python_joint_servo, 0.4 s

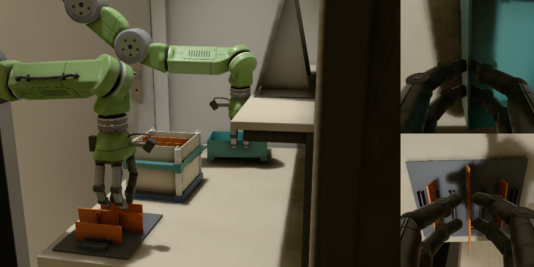R joints 3 -32 60 65 143 113 -128, 412 -212 77, 0 0 -100, -3 -100 0, 13, tips 18 -14 147, 18 15 147, -18 14 146, -18 -14 147. L joints 9 30 6 52 139 106 54, 588 307 62, -2 12 -99, -9 99 13, 0, tips 19 6 146, 18 -7 146, -18 -6 146, -18 6 146. Torso joints 816. Base. Camera 794 -1053 447, -23 94 -25, 97 23 -2
right.servo_j([0.046, -0.558, 1.049, 1.135, 2.493, 1.980, -2.242])
right.gripper.move(0.013)
right.move_thumb(0.018, -0.014, 0.147)
right.move_index(0.018, 0.015, 0.147)
right.move_middle(-0.018, 0.014, 0.146)
right.move_ring(-0.018, -0.014, 0.147)
left.servo_j([0.151, 0.521, 0.107, 0.902, 2.431, 1.846, 0.935])
left.gripper.move(0.000)
left.move_thumb(0.019, 0.006, 0.146)
left.move_index(0.018, -0.007, 0.146)
left.move_middle(-0.018, -0.006, 0.146)
left.move_ring(-0.018, 0.006, 0.146)
torso.move(0.816)
base.move(0.000, 0.000, 0.000)

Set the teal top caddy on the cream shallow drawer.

right.gripper.move(0.012)
right.move_thumb(0.018, -0.014, 0.146)
right.move_index(0.018, 0.014, 0.147)
left.servo_j([0.135, 0.438, 0.254, 1.024, 2.281, 2.129, 0.827])
left.move_thumb(0.019, -0.021, 0.129)
left.move_index(0.018, 0.028, 0.121)
left.move_middle(-0.018, 0.029, 0.123)
left.move_ring(-0.018, -0.029, 0.120)
